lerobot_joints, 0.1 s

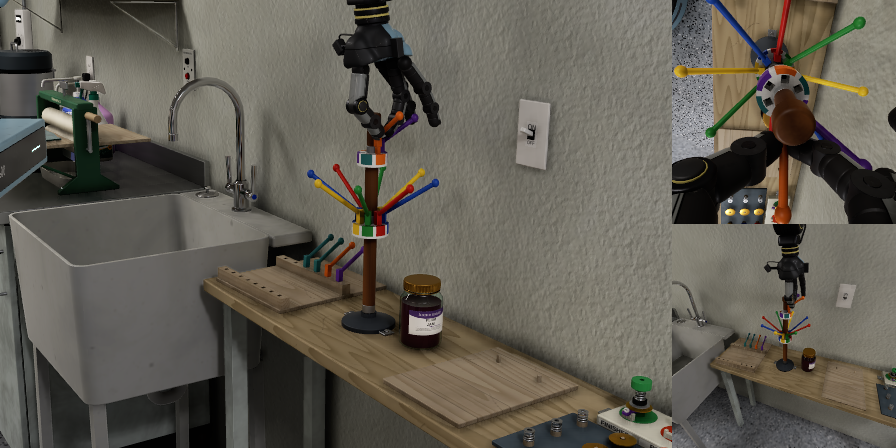R joints 12 35 32 95 -24 50 -5, 775 137 380, 13 2 -99, 82 56 12, 1, tips 0 -13 174, 30 94 176, 0 11 177, -30 95 176. Torso joints 606. Camera 579 -1423 612, 7 96 -25, 100 -7 1
{"j1.pos": 12.0, "j2.pos": 34.6, "j3.pos": 32.2, "j4.pos": 94.9, "j5.pos": -24.2, "j6.pos": 49.8, "j7.pos": -4.9, "grip.pos": 1, "thumb_x.pos": 0.0, "thumb_y.pos": -13.3, "thumb_z.pos": 174.5, "index_x.pos": 30.3, "index_y.pos": 94.3, "index_z.pos": 175.9, "middle_x.pos": 0.0, "middle_y.pos": 11.5, "middle_z.pos": 177.1, "ring_x.pos": -30.3, "ring_y.pos": 94.6, "ring_z.pos": 176.1, "t1.pos": 606.3}

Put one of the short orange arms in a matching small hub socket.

{"j1.pos": 12.0, "j2.pos": 34.7, "j3.pos": 32.2, "j4.pos": 95.0, "j5.pos": -24.3, "j6.pos": 49.6, "j7.pos": -4.8, "grip.pos": 0, "thumb_x.pos": 0.0, "thumb_y.pos": 3.8, "thumb_z.pos": 166.4, "index_x.pos": 30.3, "index_y.pos": 94.4, "index_z.pos": 175.8, "middle_x.pos": 0.0, "middle_y.pos": -17.3, "middle_z.pos": 161.8, "ring_x.pos": -30.3, "ring_y.pos": 94.5, "ring_z.pos": 176.2, "t1.pos": 606.2}
